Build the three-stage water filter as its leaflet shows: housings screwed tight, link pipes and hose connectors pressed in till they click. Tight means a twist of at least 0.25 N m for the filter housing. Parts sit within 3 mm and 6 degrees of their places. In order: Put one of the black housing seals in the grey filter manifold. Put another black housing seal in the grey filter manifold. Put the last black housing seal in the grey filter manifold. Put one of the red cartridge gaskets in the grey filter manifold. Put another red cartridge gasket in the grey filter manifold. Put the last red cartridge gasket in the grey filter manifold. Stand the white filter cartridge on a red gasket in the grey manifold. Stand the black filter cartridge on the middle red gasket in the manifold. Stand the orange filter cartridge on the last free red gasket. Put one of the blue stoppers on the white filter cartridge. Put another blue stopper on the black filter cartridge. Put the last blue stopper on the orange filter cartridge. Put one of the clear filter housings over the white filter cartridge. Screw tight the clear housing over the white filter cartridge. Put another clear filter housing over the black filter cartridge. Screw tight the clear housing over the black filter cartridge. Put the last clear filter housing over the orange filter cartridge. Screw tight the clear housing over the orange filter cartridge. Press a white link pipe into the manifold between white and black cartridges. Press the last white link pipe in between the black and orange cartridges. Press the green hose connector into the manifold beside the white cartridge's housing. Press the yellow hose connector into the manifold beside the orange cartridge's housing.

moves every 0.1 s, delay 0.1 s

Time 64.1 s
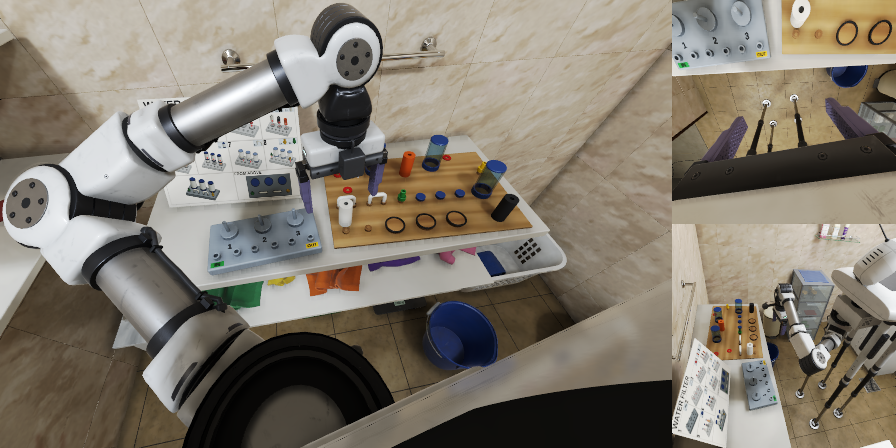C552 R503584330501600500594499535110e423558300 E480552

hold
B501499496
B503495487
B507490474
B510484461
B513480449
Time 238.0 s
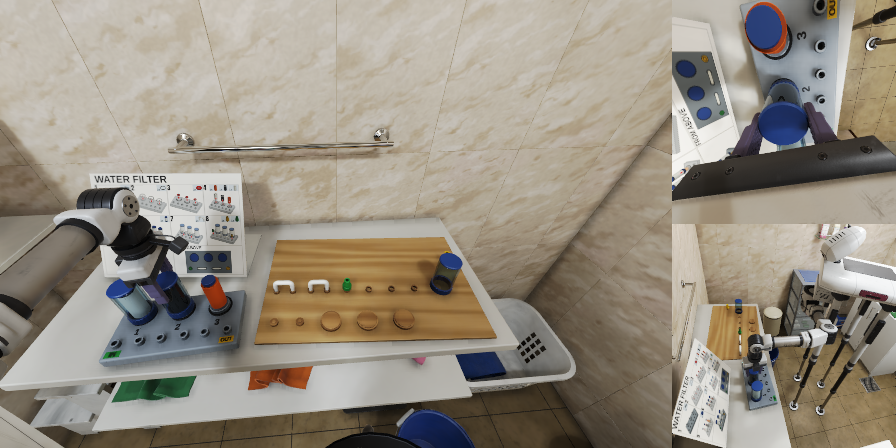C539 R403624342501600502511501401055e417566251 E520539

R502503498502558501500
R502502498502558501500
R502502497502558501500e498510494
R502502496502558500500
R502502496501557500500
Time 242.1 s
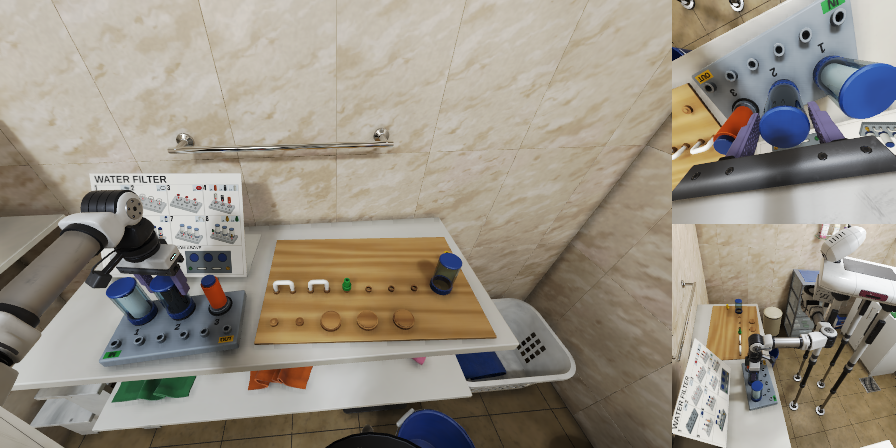C539 R404625342500600503400500496065e416571251 E520539

R500500501500443498500
R500500500500443499500
R500500500500443499500
R500500500500443499500
R500500500499443499500
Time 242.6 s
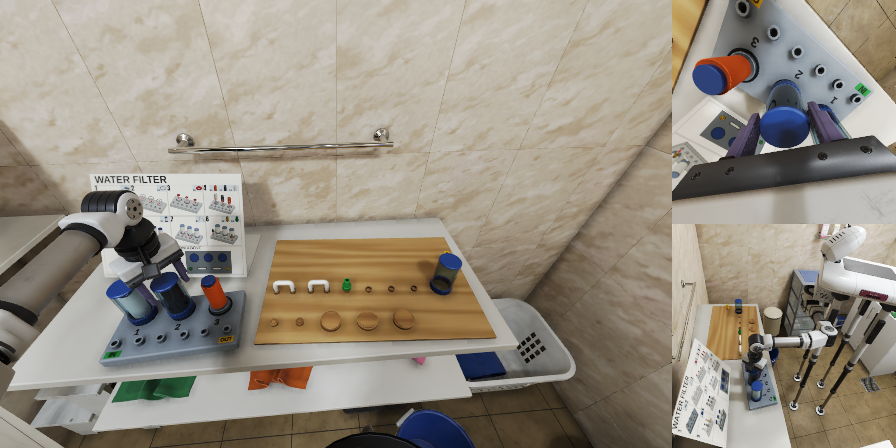C539 R404625343500600503453503412065e416569251 E520539

R500500501499444499500
R500500501500444499500
R500500500500447499500
R500500499500466499500
R500500500500487500500
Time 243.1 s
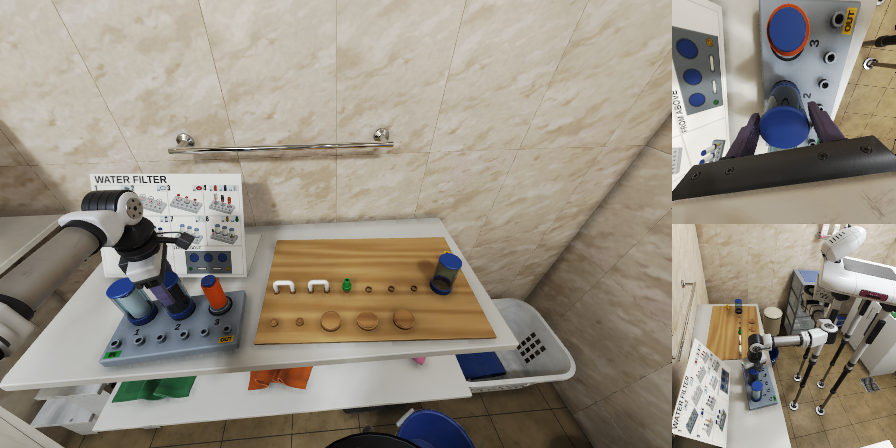C539 R404625343500600503540502409065e417566251 E520539

hold
R501500500500500500483
R500500500
hold
hold
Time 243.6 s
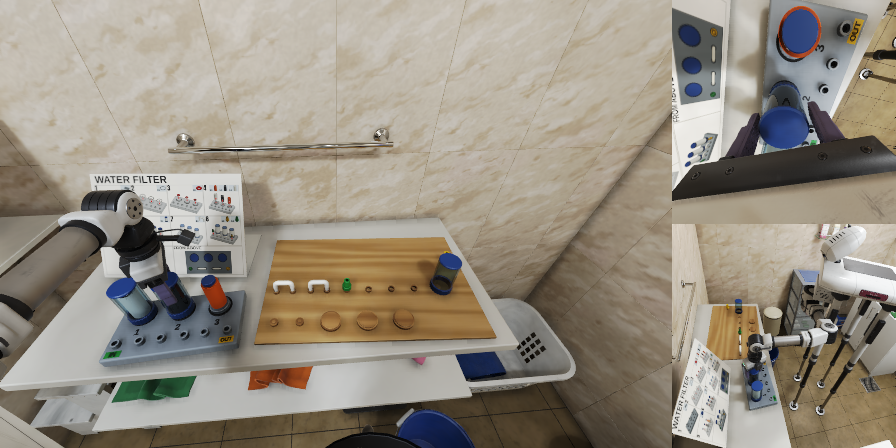C539 R404625343500600503551502414065e417565251 E520539

hold
hold
R500500500500504500500
R500500500500523501500e499506499
R500500500500544501490
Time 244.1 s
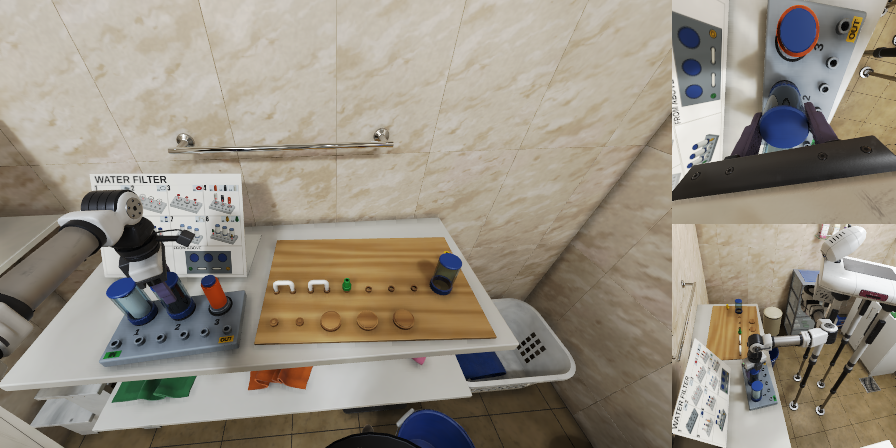C539 R404625343500600503546502411056e417565251 E520539

R500500500501555501500
R500500501501557501500
R500500501501557501500
R500500501501557502500
R500500501502558502500
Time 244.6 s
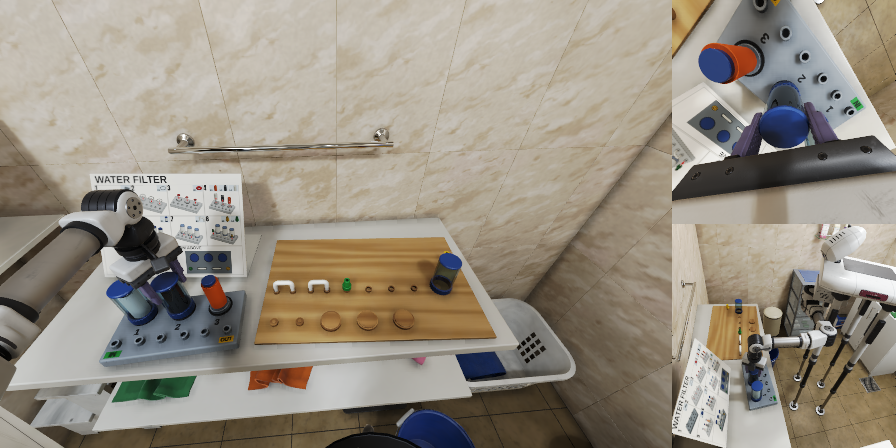C539 R404625342501600501451502413056e417569251 E520539

R500500501502558501500
R500500501501557501500
R500500502501557501500
R501500502501557501500
R501500502501557501500
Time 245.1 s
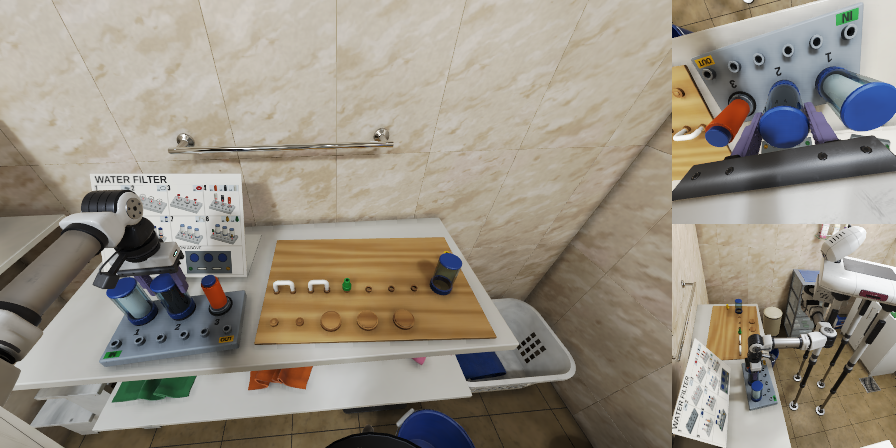C539 R404625342500600502400500499055e416571251 E520539

R501500502502558501500
R501500502502558501500
R501500502502558501500
R501500502502557502500
R501500502502557502500
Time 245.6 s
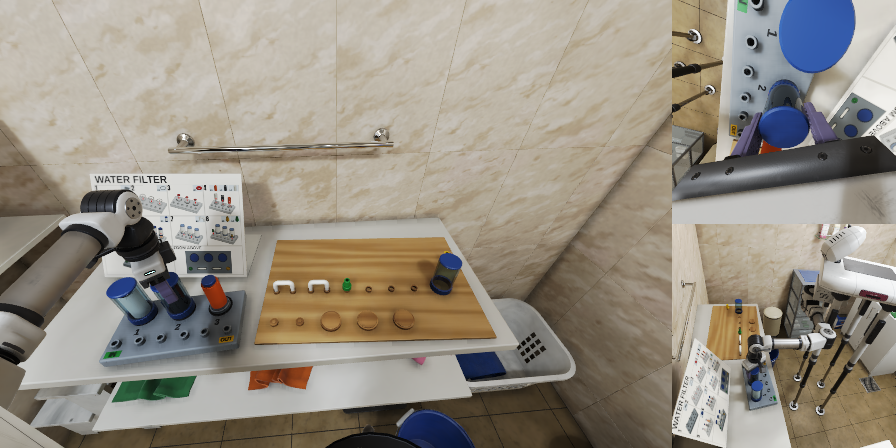C539 R404625342501600501449499586055e416573252 E520539

R501500501502557502500
R501500501502558501500e499507498
R501500501502558501500
R501500501503558501500
R502500501503553501500
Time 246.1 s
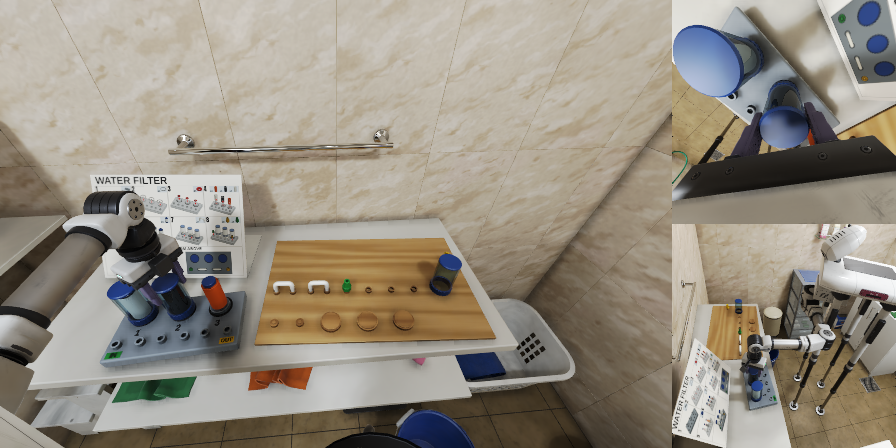C539 R404626342500600501548499588055e416576252 E520539

R502500501502534500500
hold
hold
R501500500501500499500
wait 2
R501500500501500499515
R502500500501500499510
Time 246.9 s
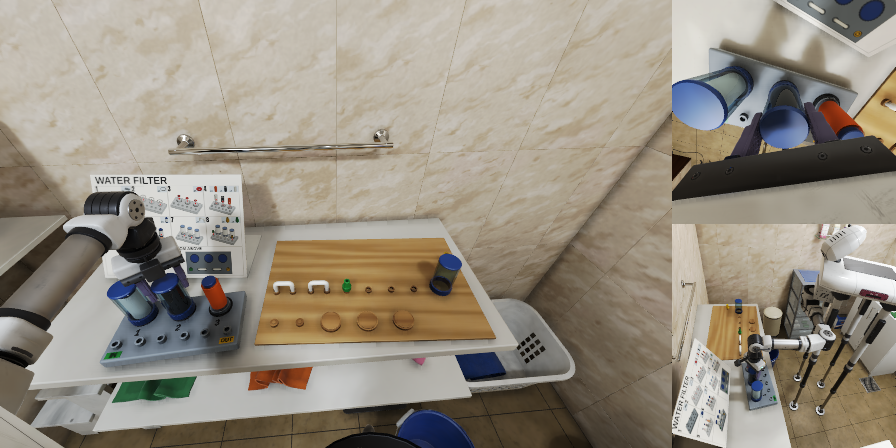C539 R404626343499600502579499561055e416576252 E520539

hold
R500500500
R499500500501496500500
R499500500500477500500
R500500500500456499500
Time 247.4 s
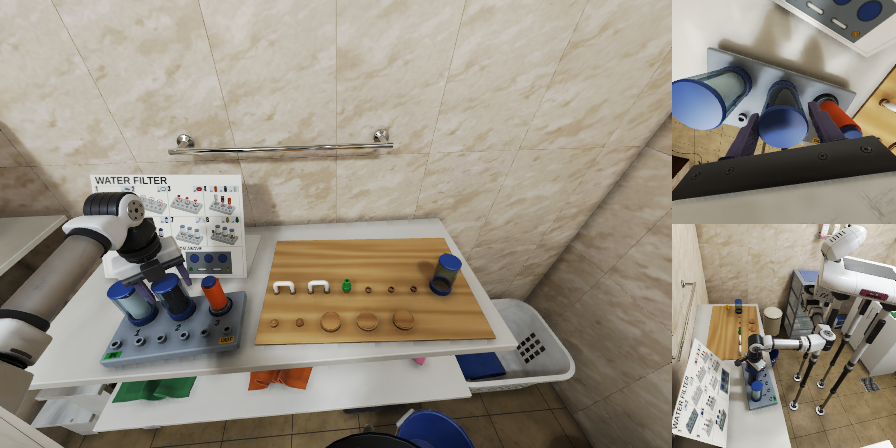C539 R404626343500600503578498563065e416577251 E520539

R500500501500445499500
R500500500500443499500
R500500500500443499500
R500500500500442499500
R500500500500442499500e500501501
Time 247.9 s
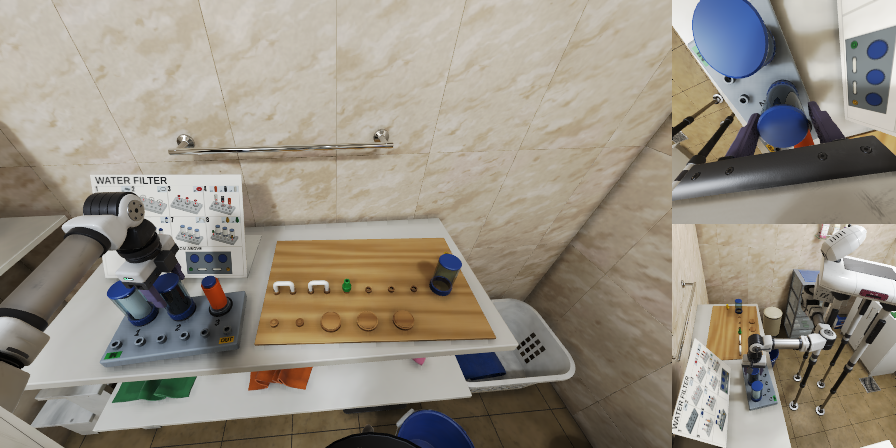C539 R404626343500600503497497600065e416575251 E520539

R500500500500443499500
R500500500500443499500
R500499500500443499500
R500500500500443499500
R500500500500443499500
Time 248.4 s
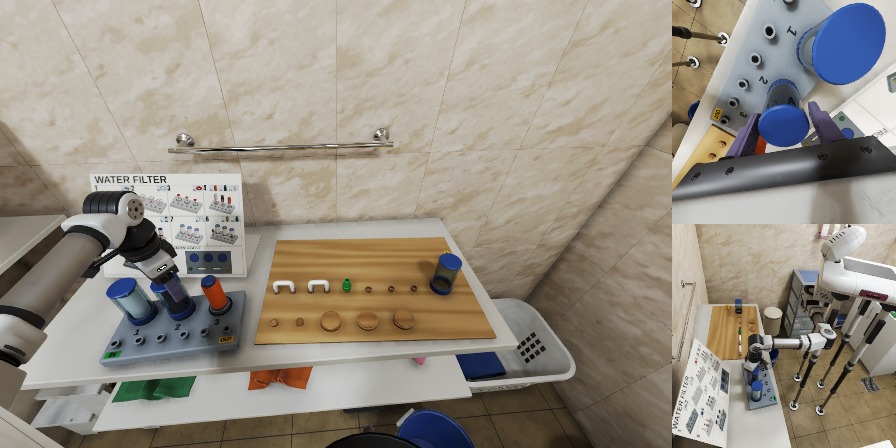C539 R404625343500600503412498547065e416573251 E520539

R500500500500443499500
R500500500500443499500
R500500500500443499500
R500500500500443499500
R500500500500443499500
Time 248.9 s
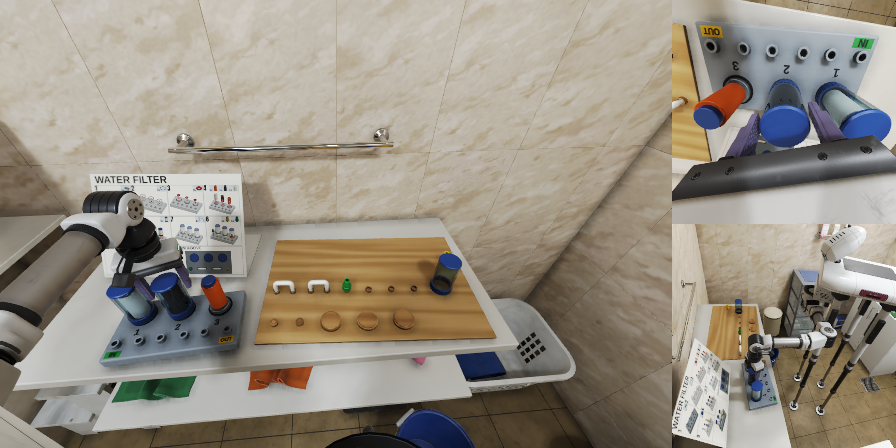C539 R404625343500600503415501448065e416571251 E520539

R500500500500443499500
R500500500500443499500
R500500500500443499500
R500500500500442499500e501496499
R500500499499446499500
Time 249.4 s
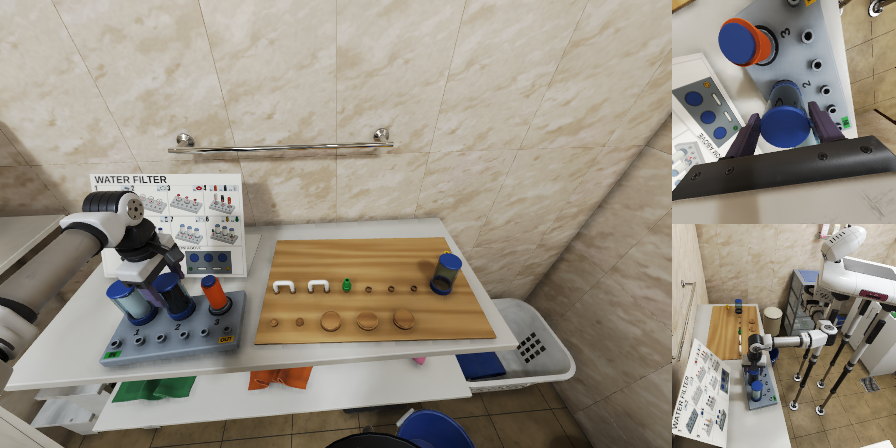C539 R404625343500600503501503400065e417568251 E520539

R500500499499466499500
hold
R500500500500498500500
R500500500500500500482
hold
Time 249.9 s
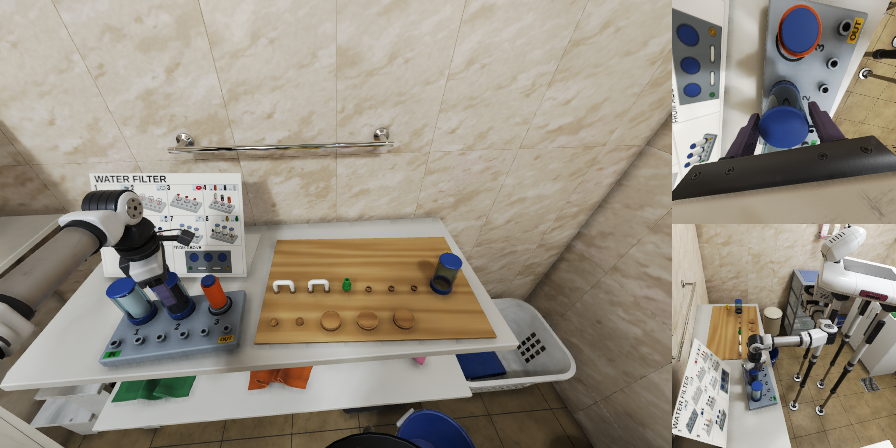C539 R404625343500600502551502414065e417566251 E520539

hold
hold
hold
hold
R500500500500504500500
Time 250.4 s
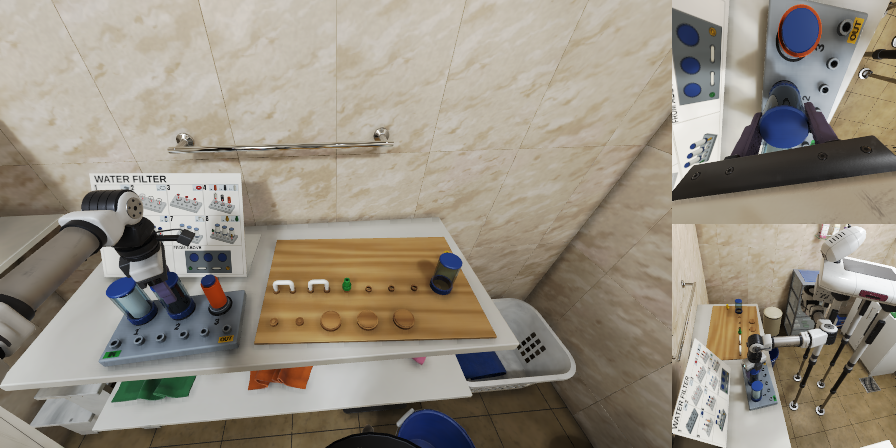C539 R404625343500600502551502414056e417566251 E520539

R500500500501523500500
R500500500501544501500
R500500501501555501500
R500500501501557501500
R500500501501557501500
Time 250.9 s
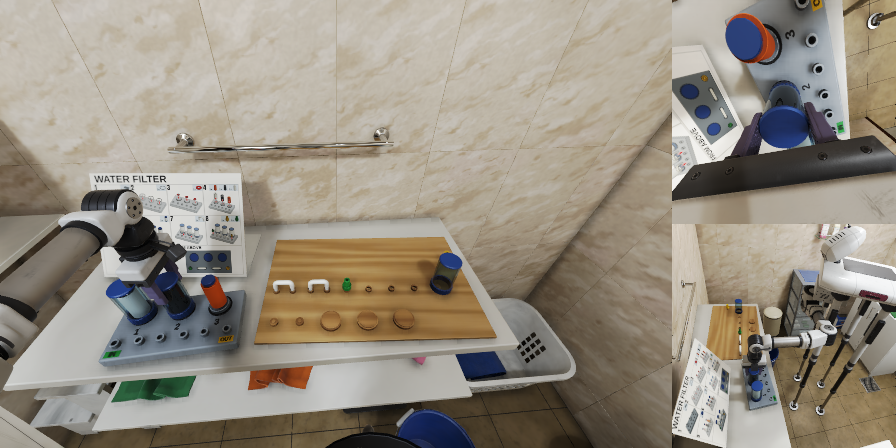C539 R404625343501600502490502401056e417568251 E520539

R500500501502557502500
R500500501502557502500
R500500501502558501500
R500500501501558500500
R500500501501557501500
